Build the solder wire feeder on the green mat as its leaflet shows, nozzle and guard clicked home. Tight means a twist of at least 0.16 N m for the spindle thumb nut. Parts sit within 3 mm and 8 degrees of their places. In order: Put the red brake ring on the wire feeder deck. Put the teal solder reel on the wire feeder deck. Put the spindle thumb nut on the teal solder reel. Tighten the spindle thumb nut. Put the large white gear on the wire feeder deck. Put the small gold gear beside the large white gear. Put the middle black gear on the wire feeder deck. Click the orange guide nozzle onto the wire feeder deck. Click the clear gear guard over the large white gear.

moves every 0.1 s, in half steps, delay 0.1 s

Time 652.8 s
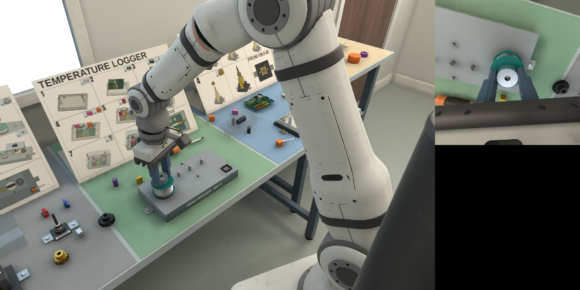C537 R462645398501600499442500419031e520529354

R499500504502616500500
R499500504502616500500
R499500504502616502500
R499500504502616500500
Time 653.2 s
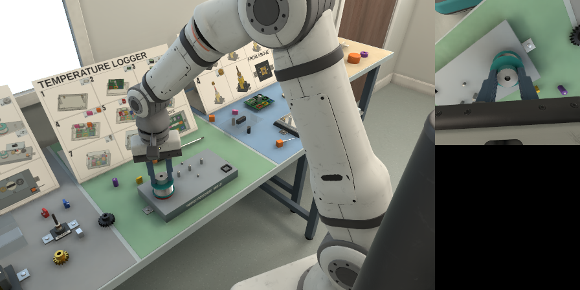C537 R462645398501600499401500488031e519529354

R499500504500616500500
R499500504500616500500
R499500504502616500500
R499500504502616500500
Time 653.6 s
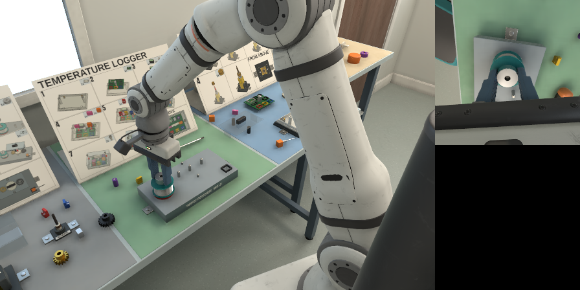C537 R462645398500600499425501566031e519529355

R502500502500616500500
R502500502500616500500
R502500502502616500500
R502500502500614500500
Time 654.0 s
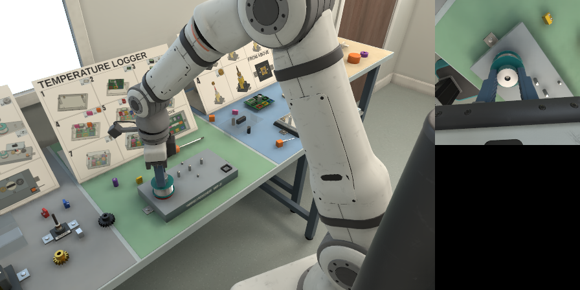C537 R462645398500600499499501600031e519529355

R502500502500578500500
R502500502502534500500
hold
hold
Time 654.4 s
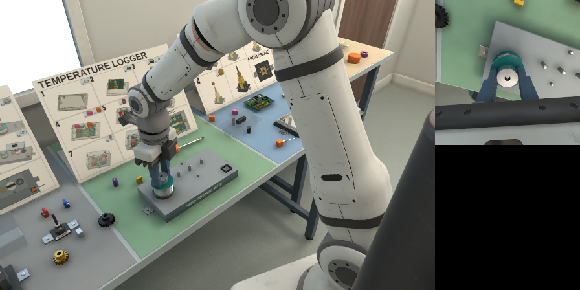C537 R462645398500600500544500590031e520529354

R502500502500500500510
hold
hold
hold
R500500500500496500500
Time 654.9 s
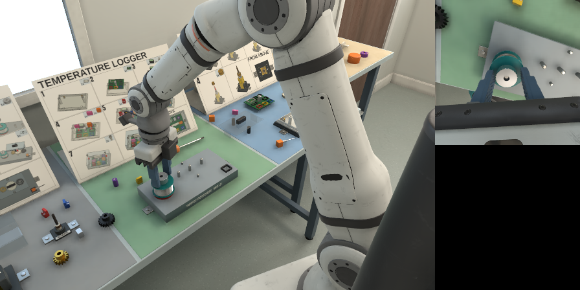C537 R462645399500600499544500590041e520529355

R500500500500462500500
R500500500500418500500
R500500498500392500500
R500500498500386500500
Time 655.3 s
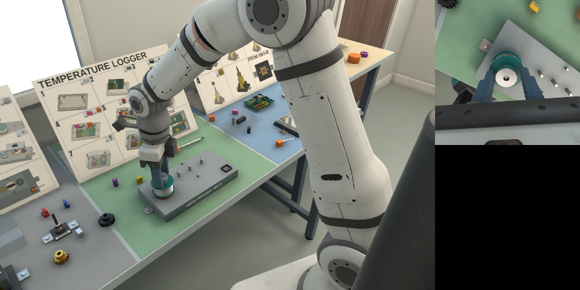C537 R462646399500600499507501600041e519529355

R500500500502386500500
R500498500502384500500
R500498500500384500500
R500500500500386498500
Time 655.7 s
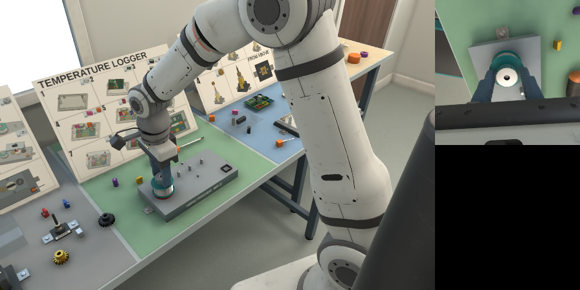C537 R462645399500600500431500572041e520528354

R500500500500386498500
R500500500500386500500
R500500500500386500500
R500500500500386500500
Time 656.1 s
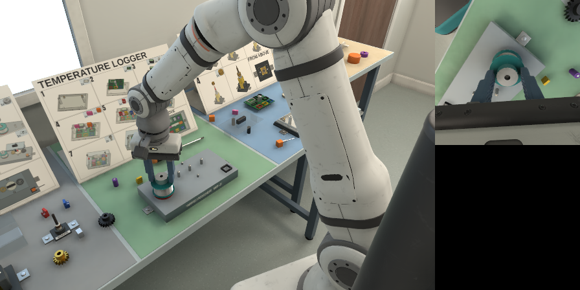C537 R462646399500600500400500499041e520529354

R500500500500384500500
R500500500500384500500
R500500500500386498500
R500498500500386498500
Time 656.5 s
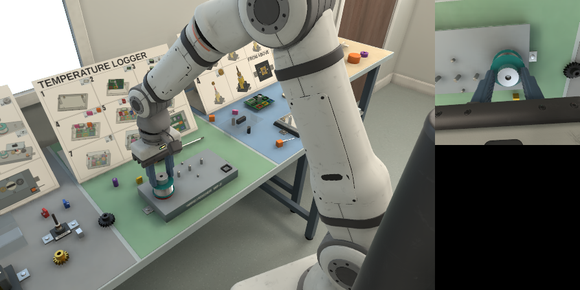C537 R462646399500600500434500425041e520529355

R500498500500386500500
R500500500500386500500
R500500500500384500500
R500500500500384500500
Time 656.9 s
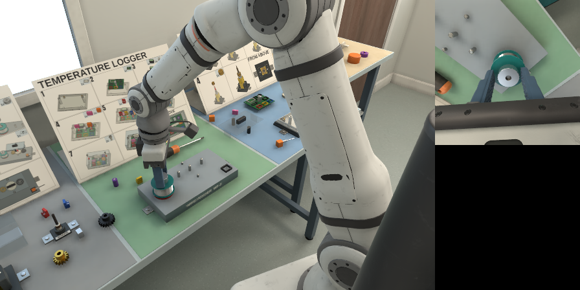C537 R462646399500600499510499401041e519529355

R500500500500386500500
R500500500502386500500
R500500500502386500500
R500498498500386500500
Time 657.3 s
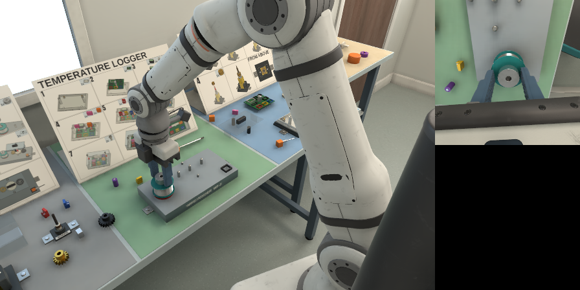C537 R462646399500600500580500441041e519529355

R500498500500384500500
R500500500500384500500
R500500500500386500500
R500500500500390500500
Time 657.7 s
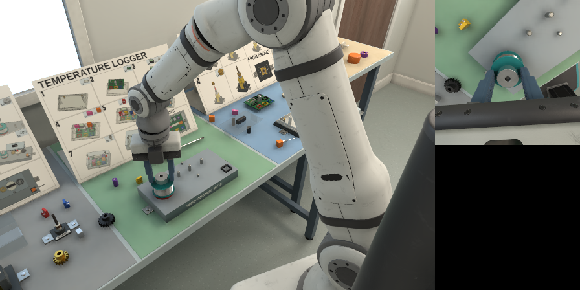C537 R462646399500600499598500519041e519529355

R500500500500422500500
R502500500500466500500
hold
R500500500500500500460
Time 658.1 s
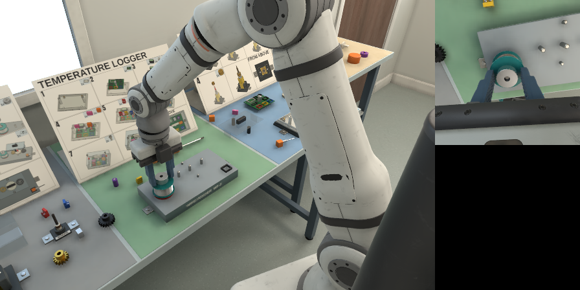C537 R462646399500600499580500560041e519529355

hold
hold
hold
R502498500500504500500
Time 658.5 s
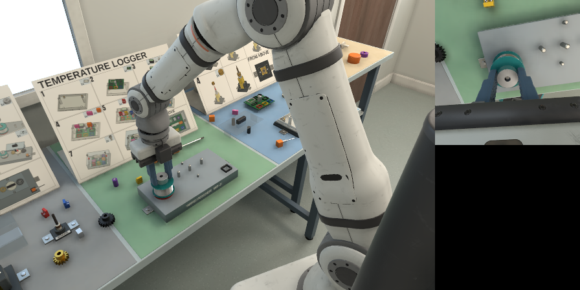C537 R462646399500600499580500560031e519529355

R502498500500536500500
R502498500500576500500
R500498500500602500500
R500498500500608500500
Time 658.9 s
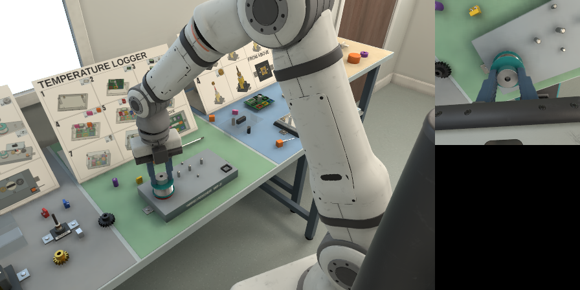C537 R462646399500600499596500529031e519529355

R500498500500608500500
R500498500500610500500
R500498500500610500500
R498498500500608500500
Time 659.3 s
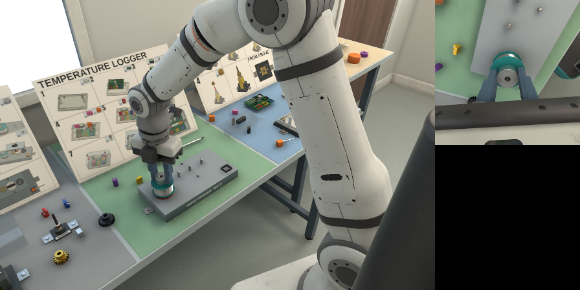C537 R462646399500600499588499452031e519529355

R498498500500608500500
R498498500500608500500
R498498502500608500500
R498498502500610500500
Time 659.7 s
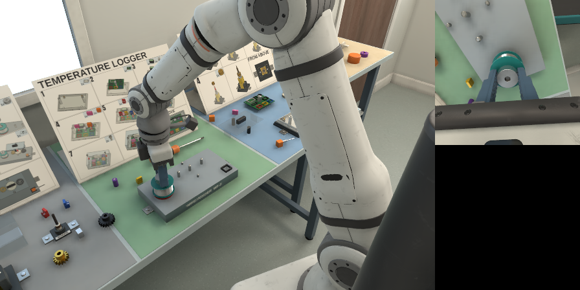C537 R463646398500600499529499404031e519529355

R498500502500610500500
R498500502500608500500
R498500502500608500500
R497500504500608500500
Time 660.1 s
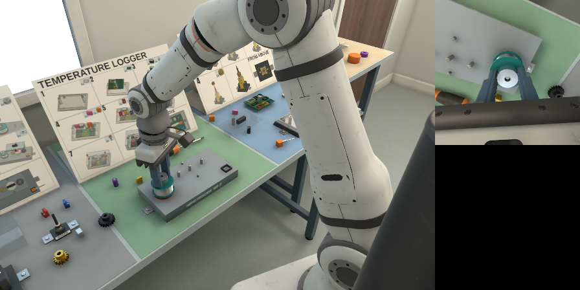C537 R462646398501600499453500412031e519529355

R497500504500608500500
R497500504502610500500
R497500504502610500500
R499500504500608502500
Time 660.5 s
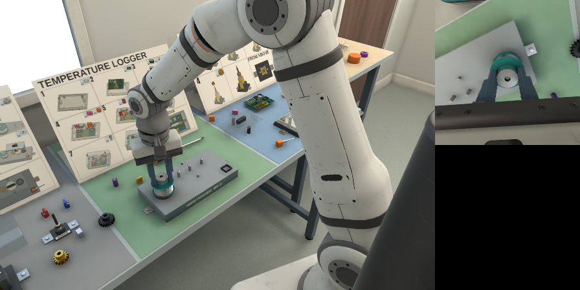C537 R462646398501600499404500472031e519529355

R499500504502608500500
R499500504502608500500
R499500504502590500500
R501500504500568500500
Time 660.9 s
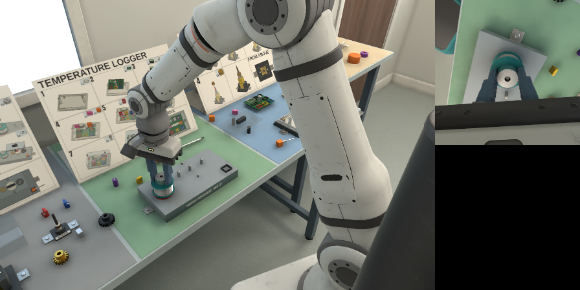C537 R462646398500600499411501546031e519529355

R501500504500554500500
R501498504502552500500
R501498504502552500500
R501498504500550500500
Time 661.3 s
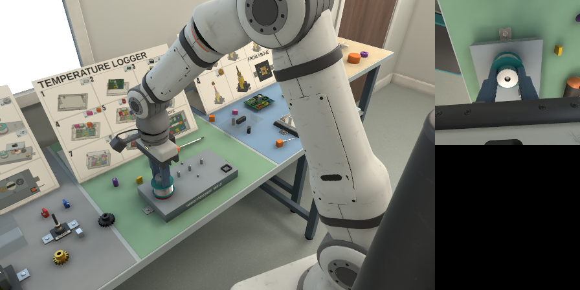C537 R462646398500600499437501578031e519529355

R501498504500550500500
R501498504502552500500
R502498502502552500500
R502498502500550500500
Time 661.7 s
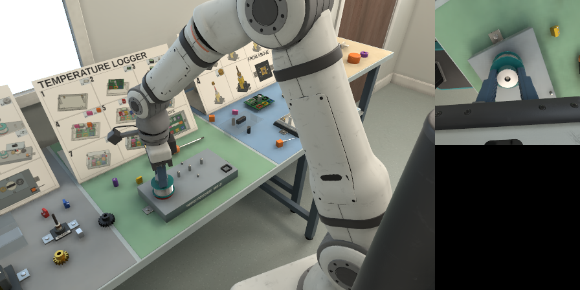C537 R462646398500600499469501595031e519529355

R502498502500542500500
R502498502500530500500
R500500500500490500500
hold
